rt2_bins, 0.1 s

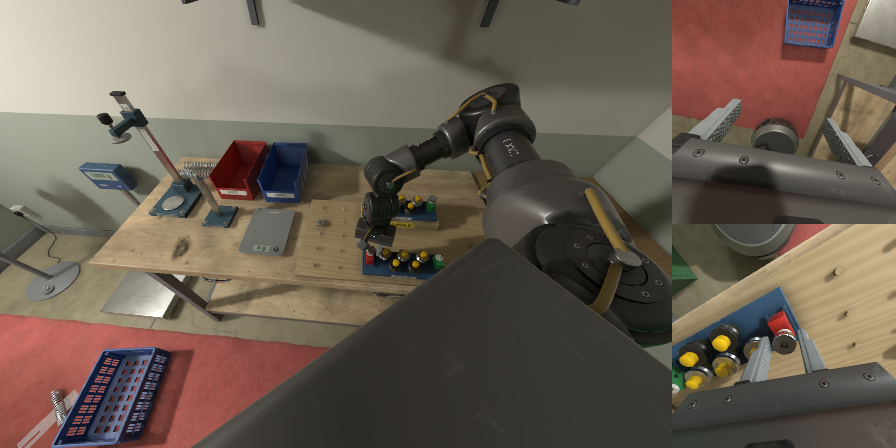R 364 -345 81, 0 0 -100, 78 62 0, 37. L 446 758 215, 2 1 -100, 79 -61 1, 110. Base. Head -32 52. Camera 89 -40 700, 54 -33 -78, -54 -84 -1

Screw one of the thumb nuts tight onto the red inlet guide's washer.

0 128 128 128 127 128 127 214 128 128 128 128 128 128 0 128 128 128 128 128
